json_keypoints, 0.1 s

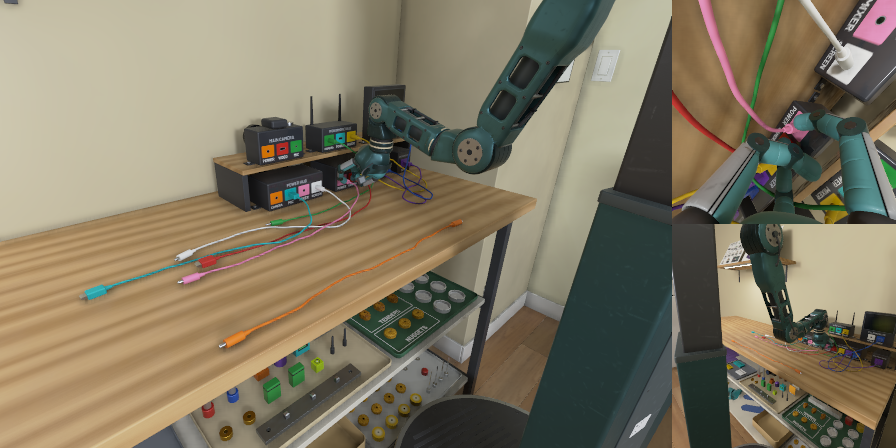R 569 125 35, 68 18 -71, 69 18 71, 31, tips 0 29 105, 19 11 146, -18 11 147. Base. Camera -311 623 370, 81 -41 -42, -45 -89 1
{"arm": {"points": [486.8, 103.4, 120.3, 550.9, 120.6, 17.1, 586.2, 130.0, 53.4], "thumb": [0.0, 29.2, 105.3], "index": [18.8, 10.9, 146.1], "middle": [-18.4, 10.6, 146.6]}, "base": [0.0, 0.0, 0.000]}

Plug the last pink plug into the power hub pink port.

{"arm": {"points": [486.4, 103.4, 120.5, 550.8, 120.7, 17.5, 585.6, 129.9, 53.4], "thumb": [0.0, 29.1, 105.5], "index": [16.8, 9.9, 150.1], "middle": [-17.4, 9.6, 150.6]}, "base": [0.1, 0.0, 0.000]}
